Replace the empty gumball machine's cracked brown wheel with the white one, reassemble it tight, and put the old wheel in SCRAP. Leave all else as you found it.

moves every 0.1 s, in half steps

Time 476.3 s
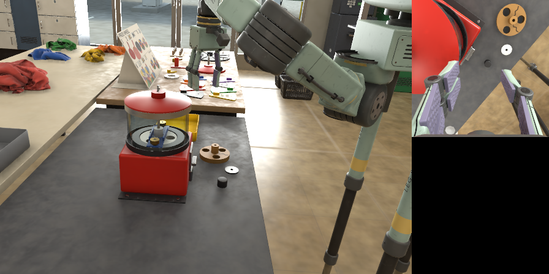C525 R506566481499600500586501552059e529522396

R565596521501496498500e481544495
R563602520501494498500e485532499
R561600519e485526505
R557602518501496498500e481528510
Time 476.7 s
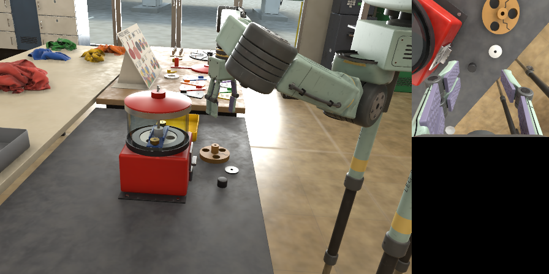C525 R519587486499600500584501555059e525530396

R554604516501496498500e478530513
R544608515501496498500e476532518
R532610510500496500500e474536518
R519604505e476540518
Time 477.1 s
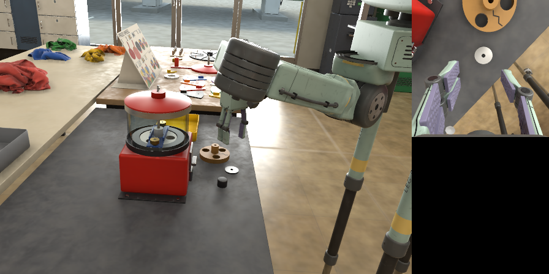C525 R529610488500600499582500557059e520537400

R509588504e480540514
R502566501e487532506
R500542500
R500520500
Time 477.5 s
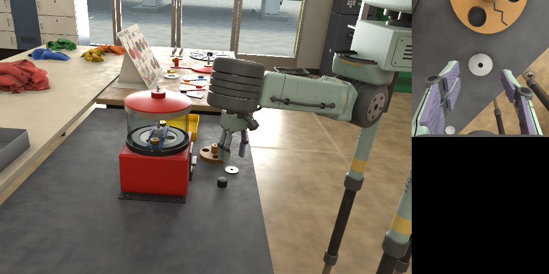C525 R530625489500600500582500557059e517543402

R500506500
hold
hold
R500510500
R500520500
